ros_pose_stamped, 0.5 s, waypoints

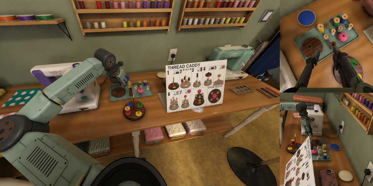R 761 -38 134, 35 -25 -90, -57 -82 1, 40. Base. Camera 236 -20 537, 71 -18 -68, -25 -97 0
pose: {position: {x: 0.7606, y: -0.0379, z: 0.1340}, orientation: {x: 0.931, y: -0.290, z: 0.211, w: 0.071}}
gripper: {position: 0.0402}
base: {forward: 0.0000, left: 0.0000, turn_left: 0.000}

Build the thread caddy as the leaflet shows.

pose: {position: {x: 0.8763, y: -0.0869, z: 0.1152}, orientation: {x: 0.965, y: -0.128, z: 0.228, w: 0.030}}
base: {forward: -0.0001, left: 0.0001, turn_left: 0.000}
